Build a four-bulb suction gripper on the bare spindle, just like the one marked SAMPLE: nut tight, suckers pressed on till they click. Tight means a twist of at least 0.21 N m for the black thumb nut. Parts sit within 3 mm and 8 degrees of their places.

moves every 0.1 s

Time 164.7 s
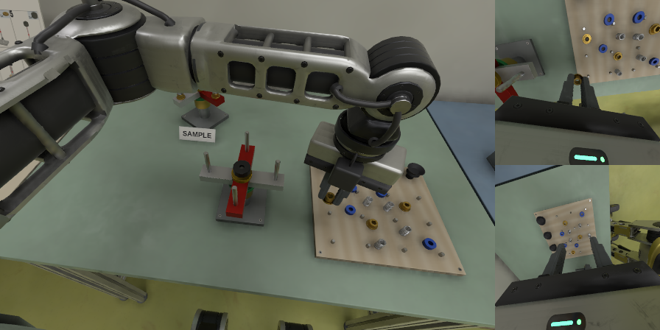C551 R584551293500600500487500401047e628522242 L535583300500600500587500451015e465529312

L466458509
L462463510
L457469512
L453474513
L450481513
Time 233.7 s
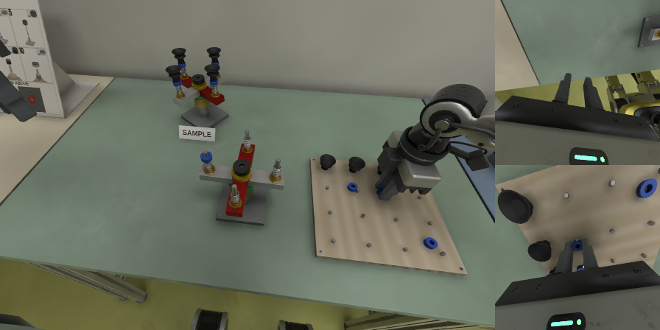C551 R575607315500600500487500401018e621539261 L423550314500600500587500451025e376524267

hold
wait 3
R496488499
R489475497
R476467495
R465467492
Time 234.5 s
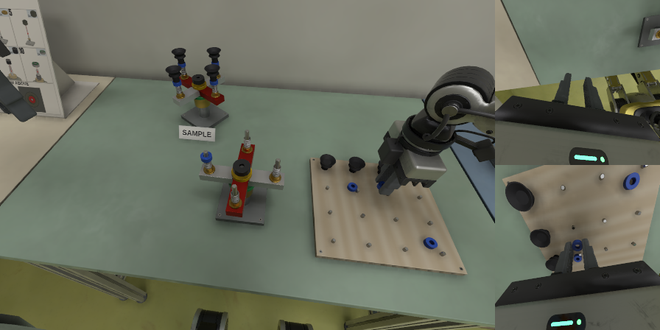C551 R570598314500600500487500401018e620536263 L423550314500600500587500451025e376524267

R460467490
R458468489e484487524
R457470489
R457472490
R456474489
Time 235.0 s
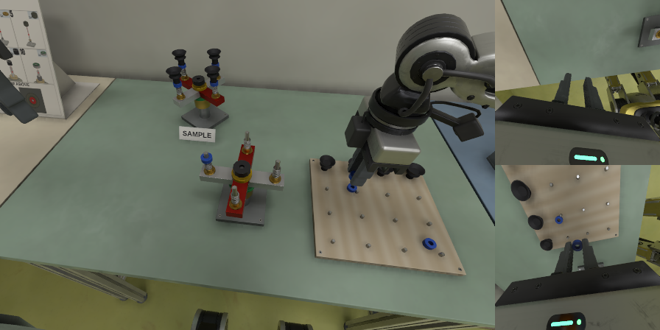C551 R547582309500600500487500401018e611531276 L423551314500600500587500451025e376524267

R454475489
R453477489
R452480489
R452482488
R451484488
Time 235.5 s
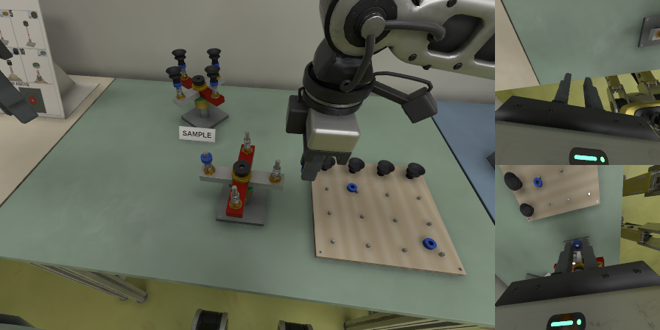C551 R522570303500600500487500401018e592525291 L423551314500600500587500451025e376524267

R450487488
R450491488
R455500489
R464508491
R479510495
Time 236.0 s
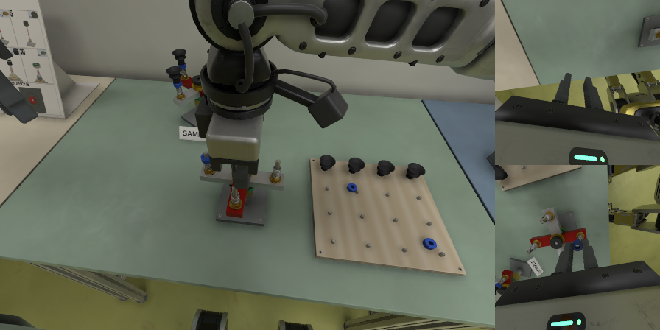C551 R498568297501600500487500401018e569522299 L423551314500600500587500451025e376524267

R493508498
hold
hold
hold
R500502500
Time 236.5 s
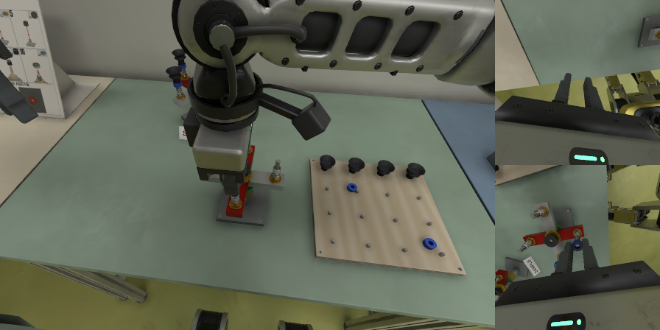C551 R496570297500600500487500401018e568523300 L423551314500600500587500451025e376524267

R500504501
R500506501
R500507500
R500510500
R500513500
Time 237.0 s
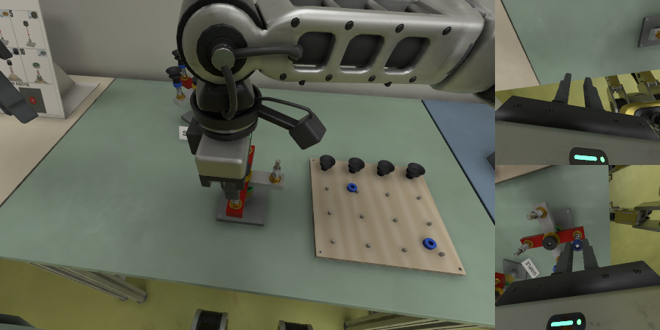C551 R496574297500600500487500401018e568525300 L423551314500600500587500451025e376524267

R500510500
R500506500
hold
hold
hold
R500500500500500500514
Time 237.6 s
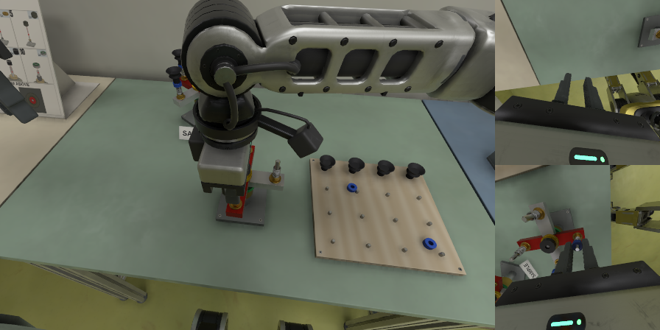C551 R496576297500600500487500401018e568527300 L423551314500600500587500451025e376524267

R500500500500500500511
hold
hold
R501493501500501500500
R503480502
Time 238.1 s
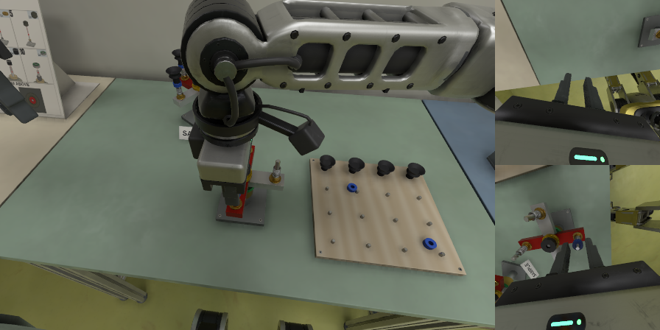C551 R496574297500600500487500401029e568526300 L423551314500600500587500451025e376524267

R515476506500503500500
R533482511500506500500
R545491515500508500500
R549499517500508500500
R548506517500508500500
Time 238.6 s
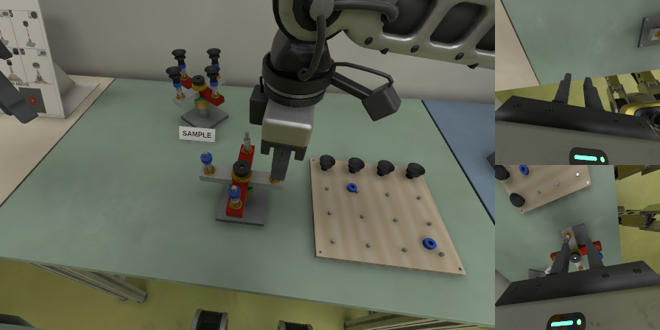C551 R516568304499600500475500403029e585523295 L423551314500600500587500451025e376524267

R547512517500508499500e542506480
R547516516500508499500e536506479
R545520516500508499500
R544524515500508500500
R542527515500508500500
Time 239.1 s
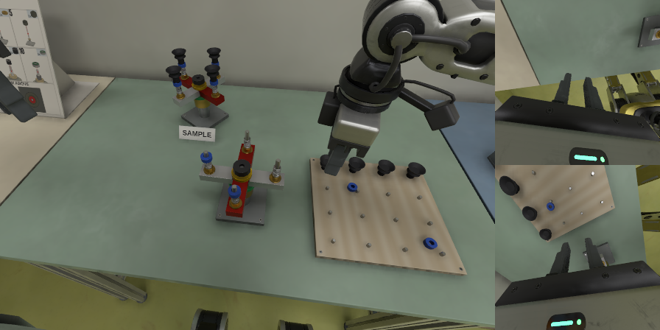C551 R540578312500600500461500408029e604528283 L423551314500600500587500451025e376524267

R540530514500508500500
R537533514500508500500
R534534512500508500500
R530532510500507499500
R521524507500505499500
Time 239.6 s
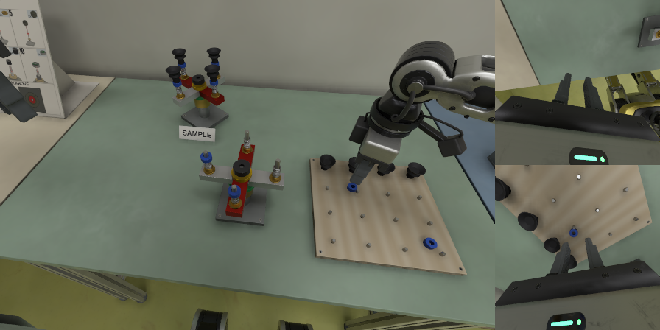C551 R557594318500600500450500414029e613535273 L423551314500600500587500451025e376524267

R509511504
hold
R499500500
hold
R500505499
R500514499
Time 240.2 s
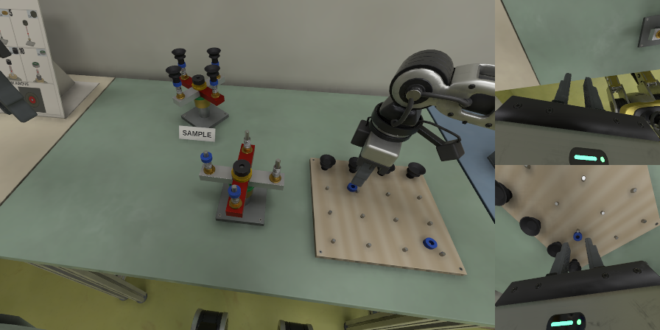C551 R560597319500600500448500415029e614537272 L423551314500600500587500451025e376524267

R500521499
R500522500
R500518500
R500511500
hold
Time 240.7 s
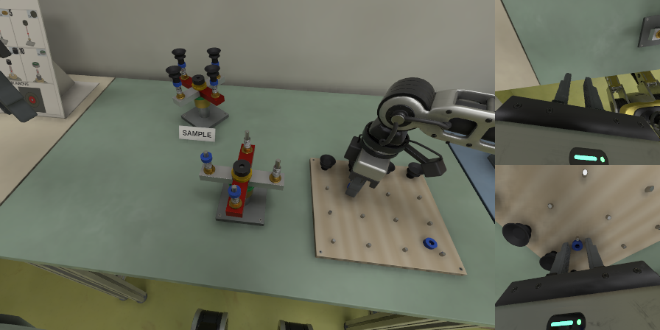C551 R560607319500600499448500415029e613541272 L423551314500600500587500451025e376524267

R500501501
R500500501501500500471
hold
hold
hold
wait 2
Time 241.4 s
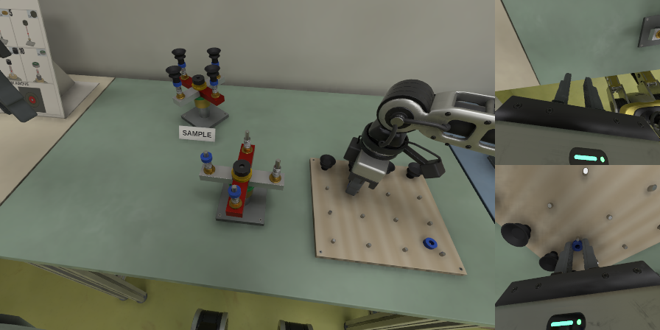C551 R560607319500600500448500415019e613541272 L423551314500600500587500451025e376524267

R495487500
R488474501e495488508
R475467504e487486517
R464467505e478487525
R458468506e474489527
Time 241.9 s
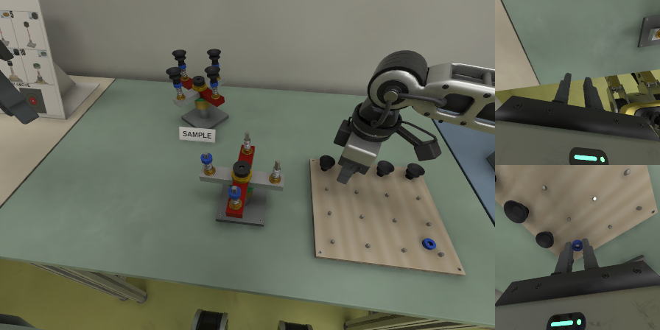C551 R550595320500600500448501415019e608537278 L423551314500600500587500451025e376524267

R456468506e469487528
R456470506
R455470506
R455471506
R454472506
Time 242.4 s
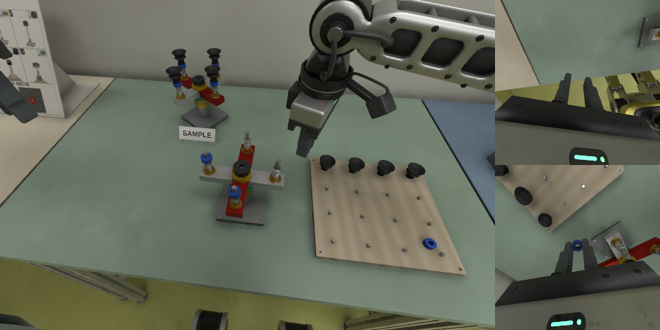C551 R526579324501600500448500415019e591529292 L423551314500600500587500451025e376524267

R453474507
R453477507
R457484506
R463493505
R478501503
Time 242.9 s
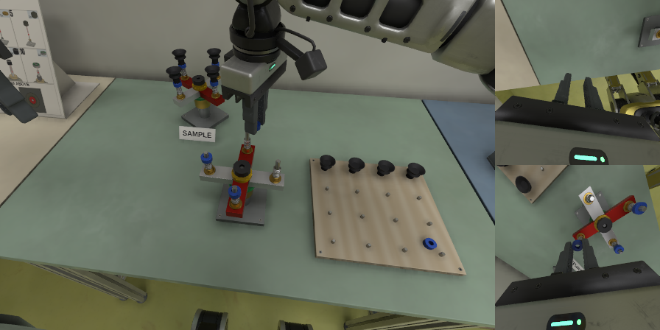C551 R505569327501600500448500415019e569523299 L423551314500600500587500451025e376524267

R492505501
R500504500500500501500
hold
R500500500
hold
